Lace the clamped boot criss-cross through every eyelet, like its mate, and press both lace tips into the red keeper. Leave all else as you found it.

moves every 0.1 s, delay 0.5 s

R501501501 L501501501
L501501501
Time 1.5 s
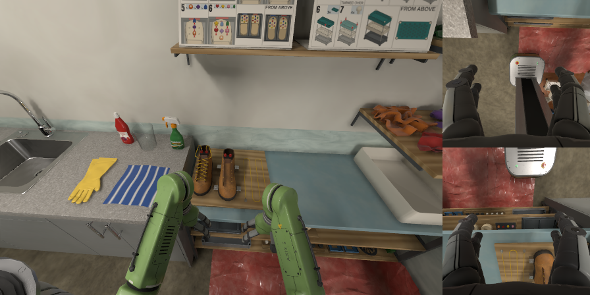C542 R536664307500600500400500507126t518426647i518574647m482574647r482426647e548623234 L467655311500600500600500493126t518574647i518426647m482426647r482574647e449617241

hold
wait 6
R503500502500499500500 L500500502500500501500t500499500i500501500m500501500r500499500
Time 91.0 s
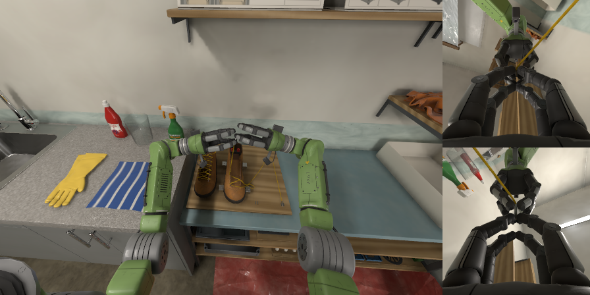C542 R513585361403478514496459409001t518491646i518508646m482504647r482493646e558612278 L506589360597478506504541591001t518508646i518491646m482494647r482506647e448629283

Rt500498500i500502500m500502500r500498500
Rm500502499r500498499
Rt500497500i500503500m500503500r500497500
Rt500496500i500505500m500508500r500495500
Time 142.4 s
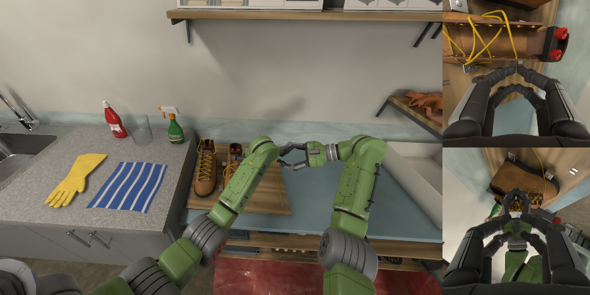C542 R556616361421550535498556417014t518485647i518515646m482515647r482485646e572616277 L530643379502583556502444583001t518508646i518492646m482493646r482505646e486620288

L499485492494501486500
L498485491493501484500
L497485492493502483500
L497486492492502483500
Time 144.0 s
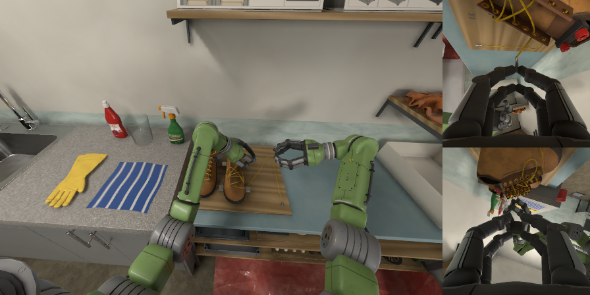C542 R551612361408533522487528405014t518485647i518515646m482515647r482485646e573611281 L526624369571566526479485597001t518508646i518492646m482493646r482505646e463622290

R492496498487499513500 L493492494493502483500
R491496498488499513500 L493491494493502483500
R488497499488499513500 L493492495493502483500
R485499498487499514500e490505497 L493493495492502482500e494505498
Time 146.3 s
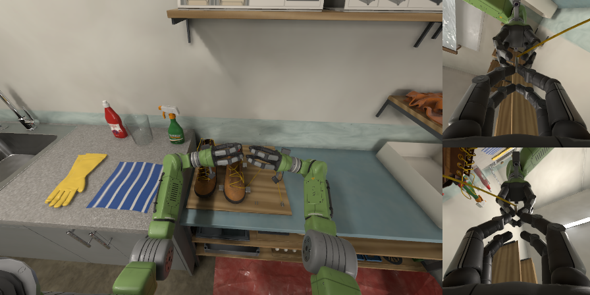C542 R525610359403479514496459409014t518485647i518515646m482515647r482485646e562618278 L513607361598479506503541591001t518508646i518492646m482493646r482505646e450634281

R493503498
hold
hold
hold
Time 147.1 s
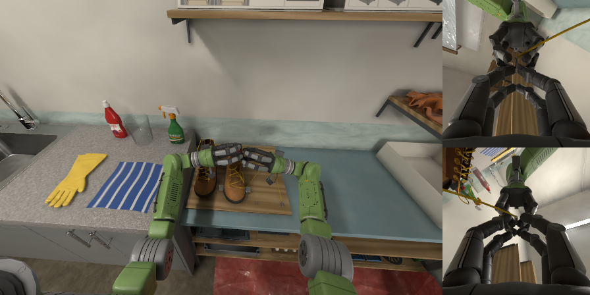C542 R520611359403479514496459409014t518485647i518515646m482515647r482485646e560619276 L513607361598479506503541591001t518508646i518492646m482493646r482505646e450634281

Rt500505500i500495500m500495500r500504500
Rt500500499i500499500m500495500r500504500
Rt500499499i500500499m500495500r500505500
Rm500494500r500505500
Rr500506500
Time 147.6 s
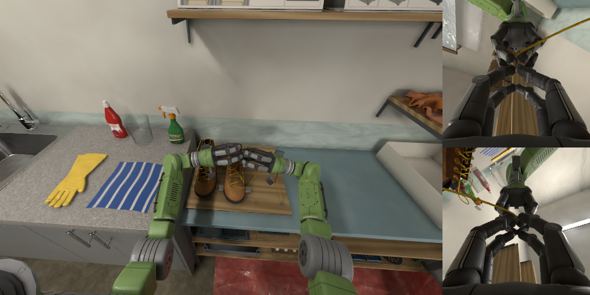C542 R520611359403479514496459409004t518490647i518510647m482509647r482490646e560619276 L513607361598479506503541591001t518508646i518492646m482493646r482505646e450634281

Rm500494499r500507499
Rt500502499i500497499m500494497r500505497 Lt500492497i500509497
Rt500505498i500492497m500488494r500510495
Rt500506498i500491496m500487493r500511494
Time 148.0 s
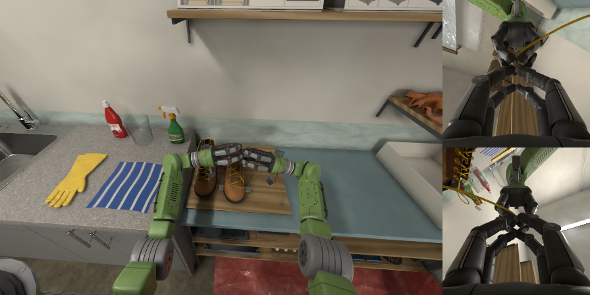C542 R520611359403479514496459409004t518490646i518510647m482506648r482492647e560619276 L513607361598479506503541591001t518508646i518492646m482493646r482505646e450634281

hold
Ri500492497
hold
hold
Lt500497498i500505498m500505498r500495498
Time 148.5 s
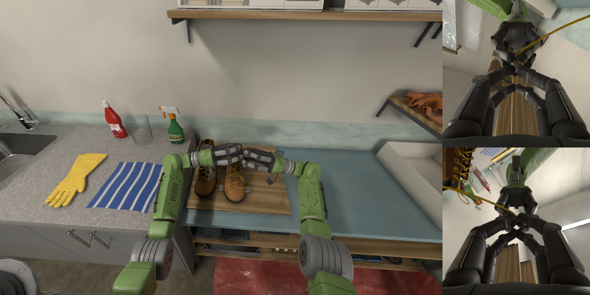C542 R520611359403479514496459409002t518491646i518509646m482504648r482493648e560619276 L513607361598479506503541591001t518508646i518491647m482493646r482505646e450634281

Lt500500499i500501500m500501500r500499500
Lt500501500i500499500m500499500r500501500
Lt500501500i500498500m500498500r500502500
Lt500502500i500497500m500498500r500502500
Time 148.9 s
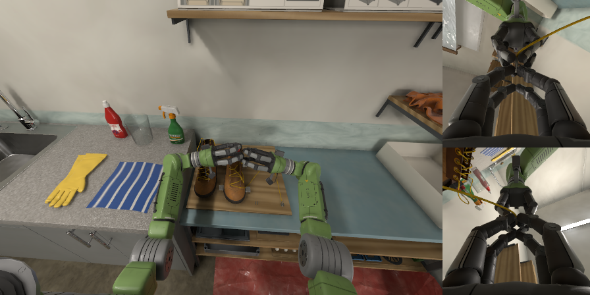C542 R520611359403479514496459409001t518491646i518509646m482504648r482493647e560619276 L513607361598479506503541591001t518508646i518491647m482493646r482505646e450634281

Lt500503500i500497500m500497500r500503500
Lt500505500i500495500m500495500r500507500
Li500497499m500495500
Lr500505500
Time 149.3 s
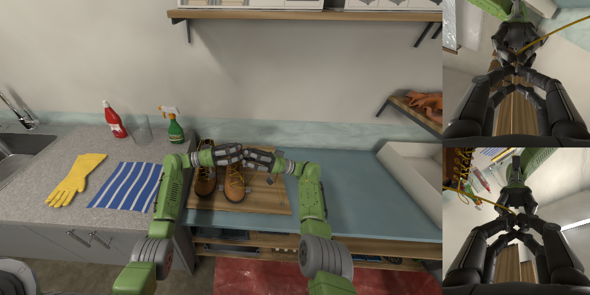C542 R520611359403479514496459409001t518491646i518509646m482504648r482493647e560619276 L513607361598479506503541591004t518510647i518490647m482492646r482507646e450634281

hold
Lm500499500
hold
hold
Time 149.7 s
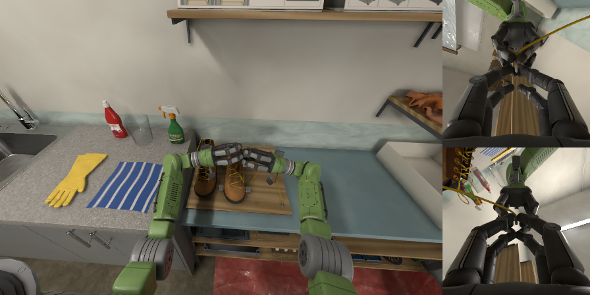C542 R520612359403479514496459409001t518491646i518509646m482504648r482493647e560619276 L513607361598479506503541591013t518514647i518485647m482487646r482512646e450634281

R507492504500502499500t500508497i500488495m500484492r500516493 L492503498
R515482510500505498500t500510496i500484493m500480490r500519491 L482506497502500501500
R522473516499508496500t500510495r500519490 L475506498506500504500
R526467519499509495500t500510495r500520490 L474506501510500508500
R528464521499509495500e510479508 L476504502513499511500e492496506
R528465521499510495500m500480489 L480503503515499513500e489493510
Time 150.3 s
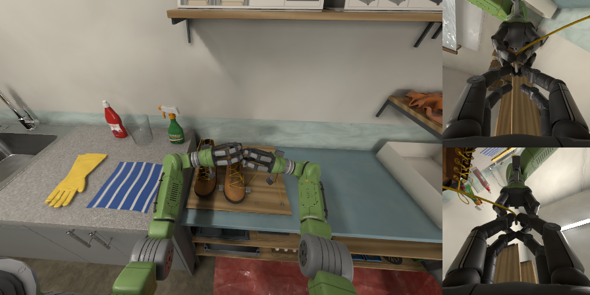C542 R521610360403479515495459409001t518491646i518508646m482504648r482493647e560619276 L512608361598479506503541591014t518515647i518485646m482485646r482514646e450634281

R528465521499510495500 L482503503515499513500e489492511
R528465520499510495500 L481503503515499513500e490492510
R526467519499509495500 L481502503515499513500e490493509
R524470517499508496500 L482502503515499513500e490493508
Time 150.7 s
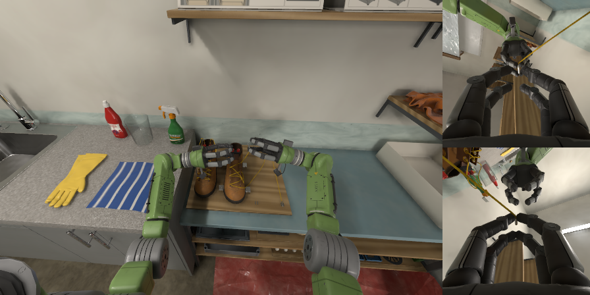C542 R530599367404485525483459410000t518492646i518508646m482504648r482493647e565612279 L502610361599486505500531595014t518515647i518485646m482485646r482515646e446633283

R520475515499506498500 L481503503515499513500e490494506
R515482511500504499500 L482502502515499513500e491494505
R512485508500503499500 L481503502515499513500e491495503
R511488507 L481503502514499513500e492495503
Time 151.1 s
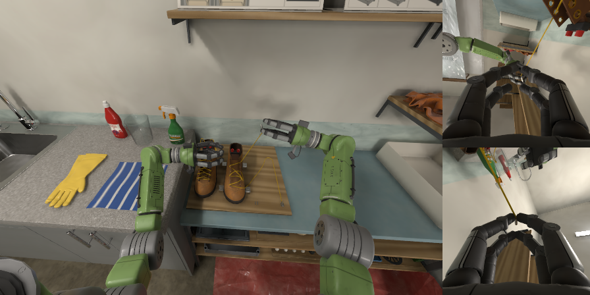C542 R541585376408493538468459414000t518492646i518508646m482504648r482493647e570603284 L493612363600503506494509599014t518515647i518485646m482485646r482515646e442631286

R509490505 L481502503514498513500e492496502
R508492504500501500500 L482502503515499512500e493497501
R508492504 L482503502515499512500e493498500
R507492504500501499500 L482503502515499513500
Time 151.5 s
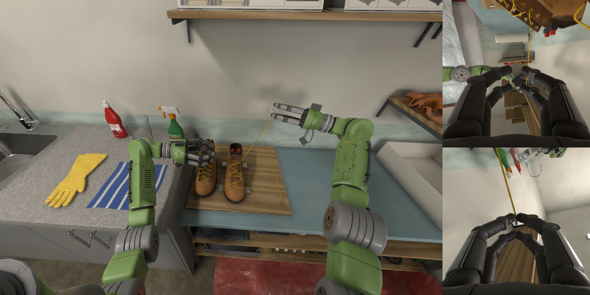C542 R548575383411496545461460417000t518492646i518508646m482504648r482493647e574597288 L485614365597520510493485599014t518515647i518485646m482485646r482515646e439629288

L483503502514499513500
L484502502513499511500
R502500499 L490502500508499507500
L498501499503499503500
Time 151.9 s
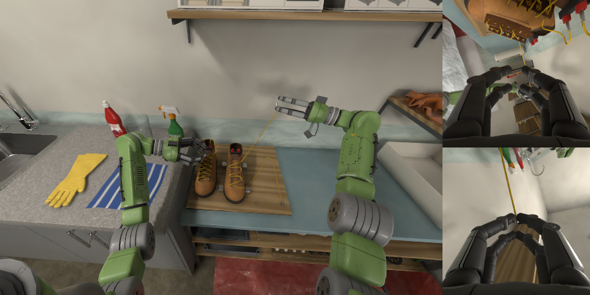C542 R552571385411497546459460418000t518492646i518508646m482504648r482493647e576593290 L476615367592534518496463593014t518515647i518485646m482485646r482515646e436628288

L501500499
hold
hold
hold
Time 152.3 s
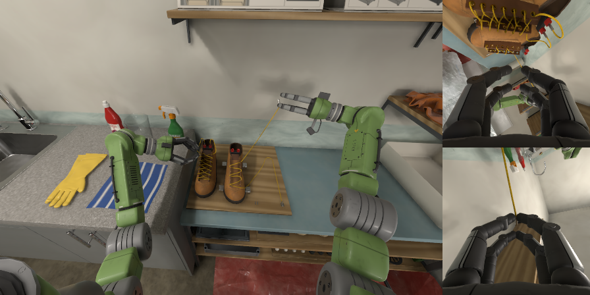C542 R553569386411498546458460418000t518492646i518508646m482504648r482493647e576592291 L468617369585544527502445584014t518515647i518485646m482485646r482515646e435628288

R499510498503499495500i500485493m500481490r500519491
R496519498505498489500
R495525499506498485500t500509496i500486494m500482491r500518492
R495526499507497483500
R495527498507497482500i500487494r500517492
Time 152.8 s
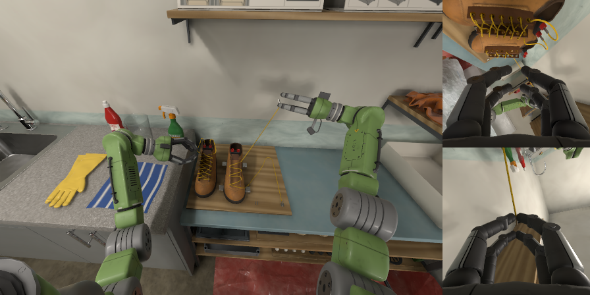C542 R553569387411498546458460418000t518492646i518508646m482504648r482493647e577592291 L468617369585545528502444583014t518515647i518485646m482485646r482515646e435628287

R494526498508497483500
R494527498507498483500t500508496m500483491
R494527498507498483500
R494526498507497483500
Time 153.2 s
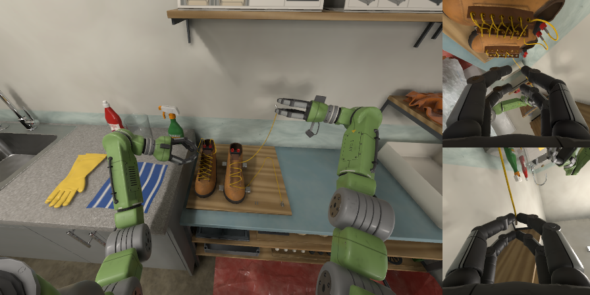C542 R551577386411509544455473415000t518492646i518508646m482504648r482493648e576593292 L468617369585545528502444583014t518515647i518485646m482485646r482515646e435628287

R494527499507497483500
R493526498507498483500
R492527497507498483500
R490526497507497483500
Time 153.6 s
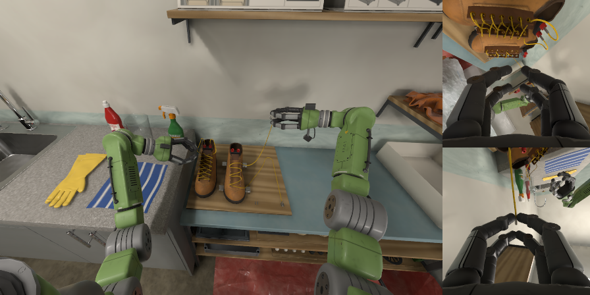C542 R548589386414527543454494411000t518492646i518508646m482504648r482493648e573596292 L468617369585545528502444583014t518515647i518485646m482485646r482515646e435628287

R489526496507497483500
R487527495507497483500
R484528493507498483500
R481527492507498483500
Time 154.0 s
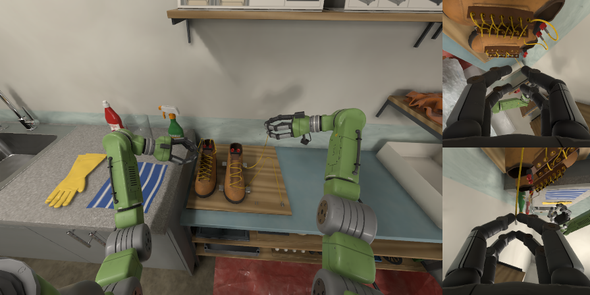C542 R545601386421544544459515410000t518492646i518508646m482504648r482493648e569601290 L468617369585545528502444583014t518515647i518485646m482485646r482515646e435628287

R478527490507497483500
R475526489507497483500
R473527489507497483500
R472525490507498484500
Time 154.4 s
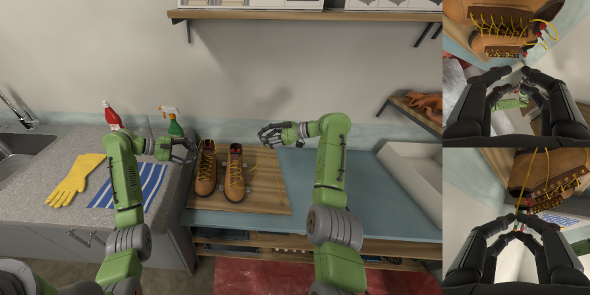C542 R540613385432558546469533411000t518492646i518508646m482504648r482493648e562608287 L468617369585545528502444583014t518515647i518485646m482485646r482515646e435628287

R470522491506498486500
R471514494505498490500
R474509498503499493500
R479508502502499495500
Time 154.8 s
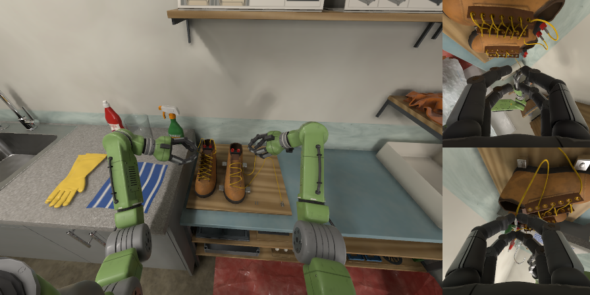C542 R529626381449569550485550415000t518492646i518508646m482504648r482493648e554617280 L468617369585545528502444583014t518515647i518485646m482485646r482515646e435628287

R484509505501499497500
R492512506
R499511506
R501507503501500500500
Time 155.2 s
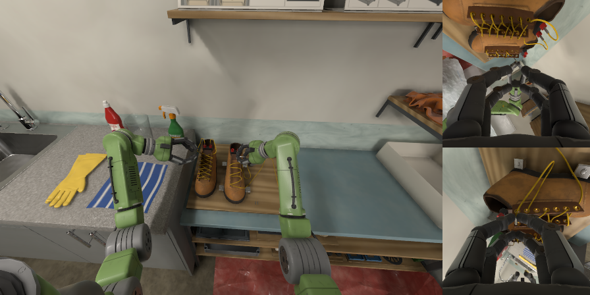C542 R518633379459573554495558418000t518492646i518508646m482504648r482493648e546622276 L468617369585545528502444583014t518515647i518485646m482485646r482515646e435628288

hold
hold
hold
hold
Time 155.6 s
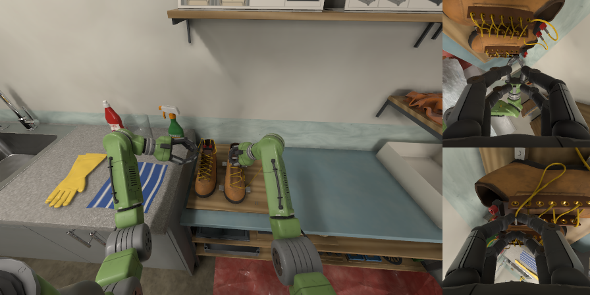C542 R512637381461574554498558419000t518492646i518508646m482504648r482493648e544623277 L468617369585545528502444583014t518515647i518485646m482485646r482515646e435628287

hold
hold
R499500500
R496501500502500501500
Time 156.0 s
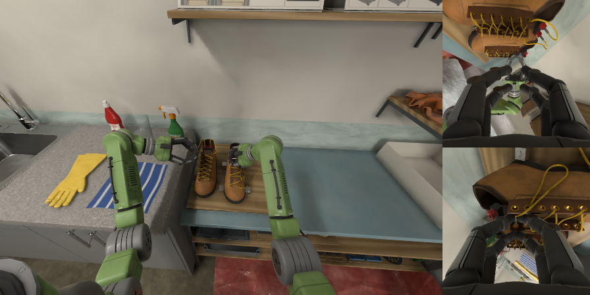C542 R512638382461574555498559419000t518492646i518508646m482504648r482493648e544623277 L468617369585545528502444583014t518515647i518485646m482485646r482515646e435628287

R495502500503499501500
R495502499504499500500
R495502499506500497500
R496503498507501495500
R495503498507501495500
R496503499507502495500
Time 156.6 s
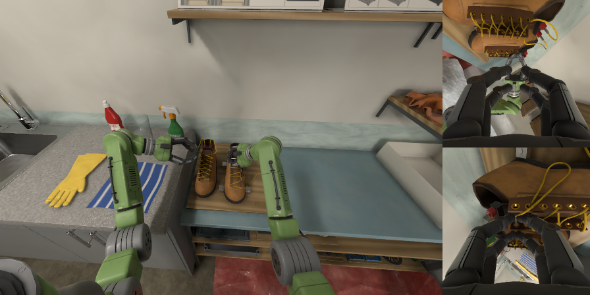C542 R510639383460573556498561421000t518492646i518508646m482504648r482493648e543624276 L468617369585545528502444583014t518515647i518485646m482485646r482515646e435628287

R498502499
hold
R501501499500500500500
hold
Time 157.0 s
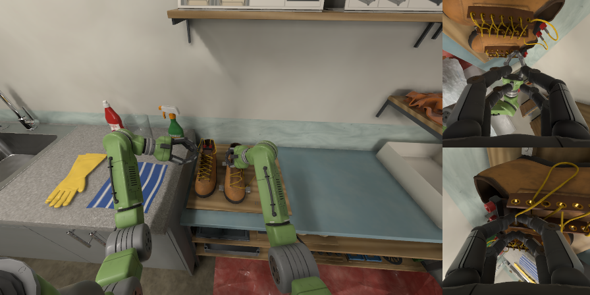C542 R508640383465569563501568426000t518492646i518508646m482504648r482493648e542627273 L468617369585545528502444583014t518515647i518485646m482485646r482515646e435628288

hold
Ri500488494r500516492
Rt500505498i500492496m500490494r500511494
Rt500498499i500501499m500502497r500500497
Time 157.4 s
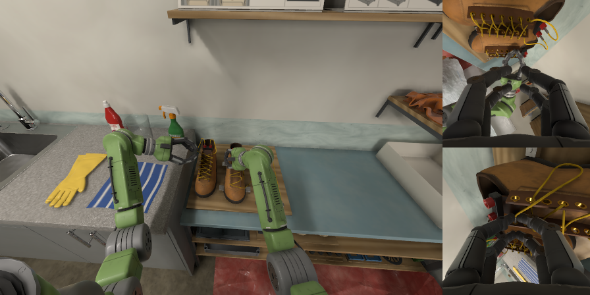C542 R507640383468568566503570429000t518492646i518508646m482504648r482493648e541628271 L468617369585545528502444583014t518515647i518485646m482485646r482515646e435628288

Rt500494501i500506501m500510499r500493499
Rt500494501i500507501m500510500r500492500
Rt500495501i500506501
Rt500498500
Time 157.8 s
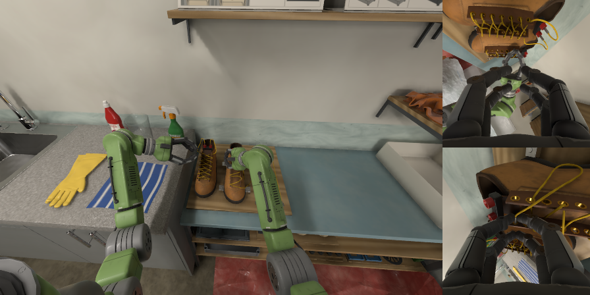C542 R507640383468568566503570429001t518491646i518508646m482505647r482493647e541628272 L468617369585545528502444583014t518515647i518485646m482485646r482515646e435628288

Ri500501500m500501500
hold
hold
R500494493500504496500
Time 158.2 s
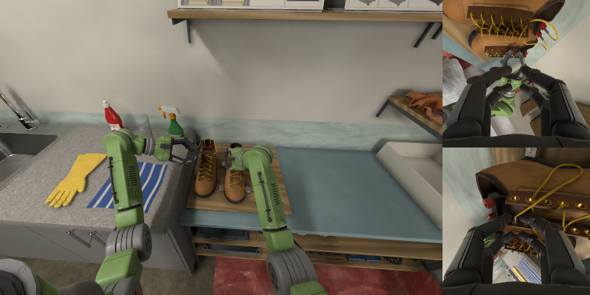C542 R507640383468568566503570429013t518485647i518514647m482514647r482487647e541628271 L468617369585545528502444583014t518515647i518485646m482485646r482515646e435628287

R499487486500508492500
R496486484501511490500
R493489487501512489500
R490494494501513488500
R488499499500514488500
R486502501500514488500
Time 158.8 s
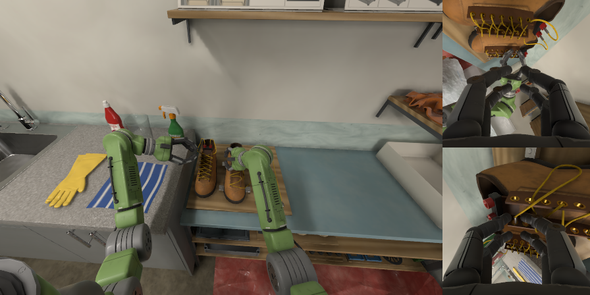C542 R507639381473569567503570429015t518485647i518515647m482515647r482485647e539628270 L468617369585545528502444583014t518515647i518485646m482485646r482515646e435628287

R486503502501514488500
R490506505501511490500
R495510508501507493500
R501512510
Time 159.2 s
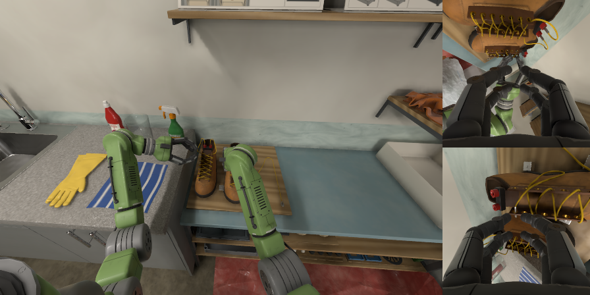C542 R504635378497571570501570429015t518485647i518515647m482515647r482485647e532626271 L468617369585545528502444583014t518515647i518485646m482485646r482515646e435628288

R503512510
R505509508
R505507506
hold
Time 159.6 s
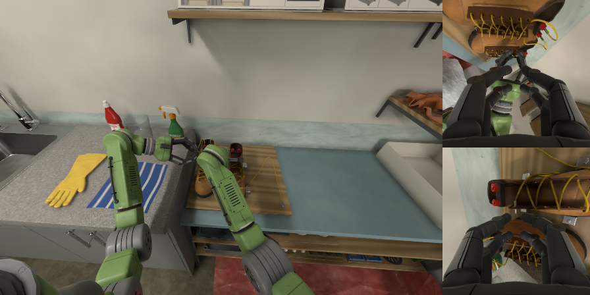C542 R500637380521569569500571429015t518485647i518515647m482515647r482485647e524623275 L468617369585545528502444583014t518515647i518485646m482485646r482515646e436628287

R502501500
hold
hold
hold
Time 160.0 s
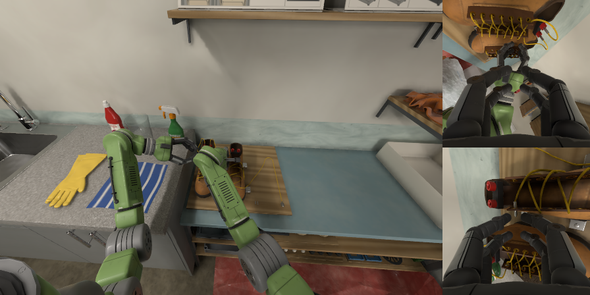C542 R501641384523569569500571429015t518485647i518515647m482515647r482485647e524623277 L468617369585545528502444583014t518515647i518485646m482485646r482515646e435628287

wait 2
Rt500505500i500495500m500494500r500505500
hold
Rt500505500i500495500r500505500
Rt500505500i500494500m500494500r500506500
Rt500505500i500495500m500494500r500506500
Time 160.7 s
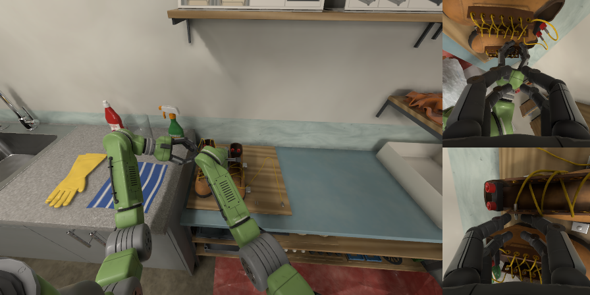C542 R501642385522569569500571429015t518485647i518515647m482515647r482485647e524623277 L468617369585545528502444583014t518515647i518485646m482485646r482515646e435628287

Rt500501499i500498499m500498499r500502499
Rt500503498i500493496m500495497r500505497
Rt500507496i500489494m500491494r500509494
R500500498500500501500t500507497r500509496
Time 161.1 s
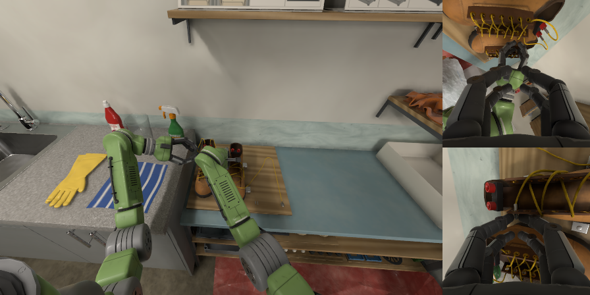C542 R501642385522569569500571429004t518490647i518510647m482509647r482491647e524623277 L468617369585545528502444583014t518515647i518485646m482485646r482515646e435628287

R497499498500499503500t500507497i500491496m500491496
R494498498500497505500
R494497498500497506500
R495497498500497505500
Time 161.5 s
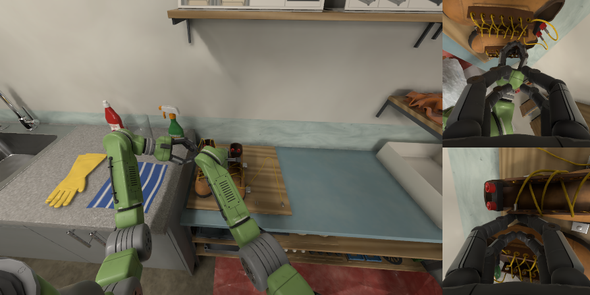C542 R501642385522569569500571429001t518491646i518508646m482506646r482494646e524623277 L468617369585545528502444583014t518515647i518485646m482485646r482515646e435628287

R496498498500497505500
R498497497500497505500
R499495496499497507500
R499493495498497510500
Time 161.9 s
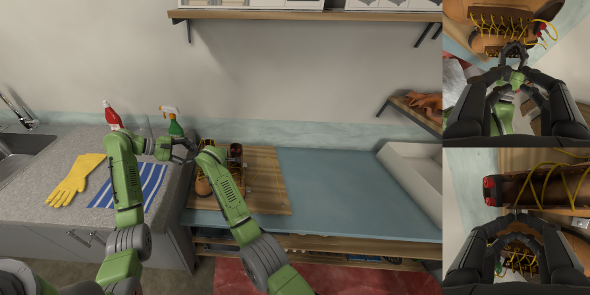C542 R499641384516570569498571429001t518491646i518508646m482506646r482494646e525623276 L468617369585545528502444583014t518515647i518485646m482485646r482515646e435628287

R501489493496497513500
R502486492495497515500
R503485492495497517500
R503486492495497518500
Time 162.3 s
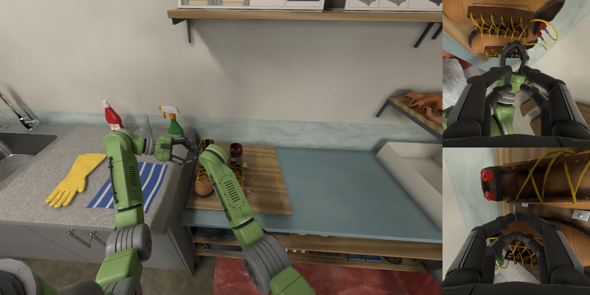C542 R497640384508571570495570429001t518491646i518508646m482506646r482494646e526623275 L468617369585545528502444583014t518515647i518485646m482485646r482515646e435628287

R504486491494496518500
R504486492494496518500
R505488492494497518500
R507489493494497518500
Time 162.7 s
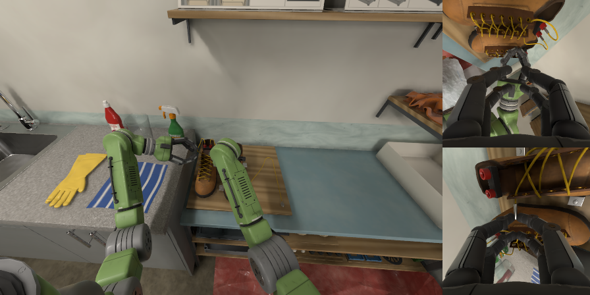C542 R496635381489575565484564425001t518491646i518508646m482506646r482494646e531622275 L468617369585545528502444583014t518515647i518485646m482485646r482515646e435628287

R508489493494496518500
R508490493494496518500 L503497499497501497500
R509489493495497518500 L507493498492501492500
R510491493495497518500 L510490497489501488500
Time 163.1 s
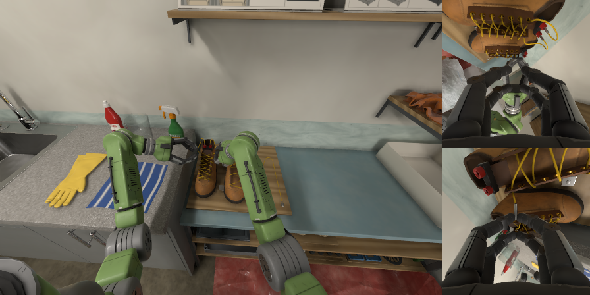C542 R497629377466574558472551419001t518491646i518508646m482506646r482494646e537620275 L468617369585545528502444583014t518515647i518485646m482485646r482515646e435628287

R510491493494496518500 L511489496488501486500
R510491493494496518500 L511488496487501486500
R510490493495496518500 L511488496487502486500
R509491493495496518500 L511489496488502486500
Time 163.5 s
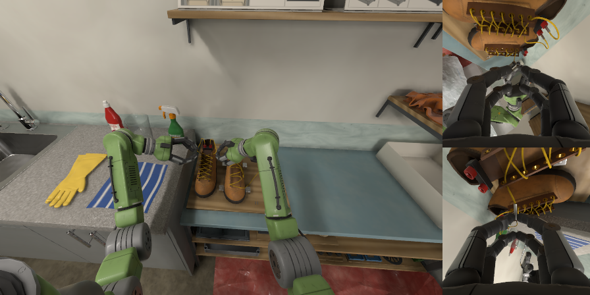C542 R499624374445566551464536414001t518491646i518508646m482506646r482494646e543620275 L469615368587542525500449586014t518515647i518485646m482485646r482515646e435627288

R509491493495497518500 L511489496487501486500
R509491493494497518500 L511489496487501485500
R509492492494496518500 L511489496487502485500
R509492493495496518500 L511489496488502486500
